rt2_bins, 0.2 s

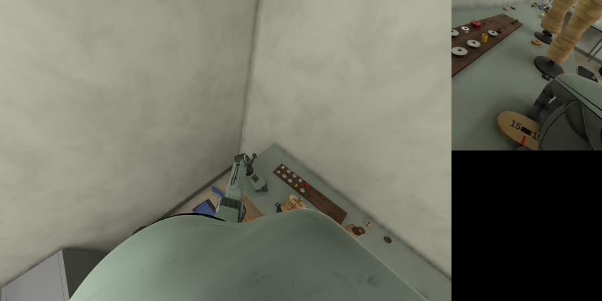R 267 -477 -1, 0 -18 -98, -100 1 0, 31, tips 22 22 130, 22 91 131, 8 52 89, -14 49 79. Base. Head -40 54. Camera 87 -47 951, 46 -38 -81, -64 -77 0

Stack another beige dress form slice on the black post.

0 128 128 127 128 128 128 194 128 130 127 128 126 127 128 128 128 128 128 128 128 128 128 128 128
